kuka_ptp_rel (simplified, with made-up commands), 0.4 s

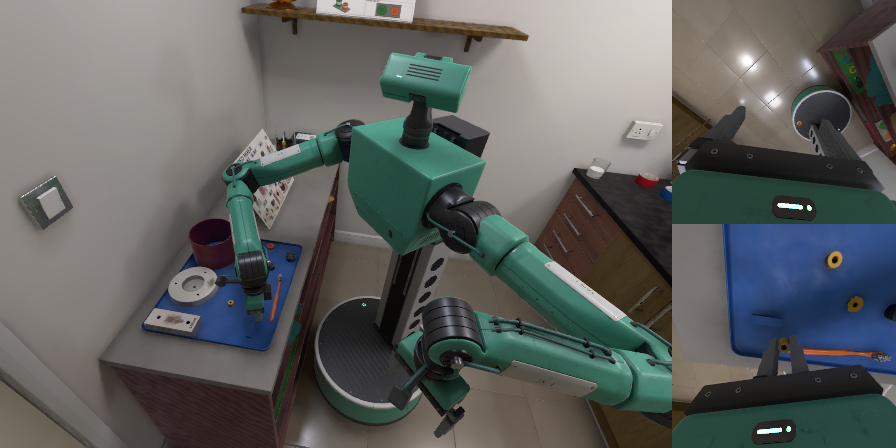R joints 69 23 -91 100 -111 84 -82, 522 -32 54, 0 0 -100, -36 -93 0, 17. L joints 4 88 12 127 98 -104 38, 390 449 313, 0 0 -100, 0 -100 0, 110. Torso joints 661. Base. Camera 675 564 900, -44 -64 -63, -85 52 7

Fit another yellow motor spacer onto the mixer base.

R: PTP_REL {A1 4.32, A2 10.87, A3 4.78, A4 13.26, A5 5.81, A6 5.84, A7 9.61}
R: GRIP(0.0)
L: PTP_REL {A1 -0.01, A2 0.00, A3 -0.03, A4 -0.07, A5 -0.01, A6 0.02, A7 -0.07}
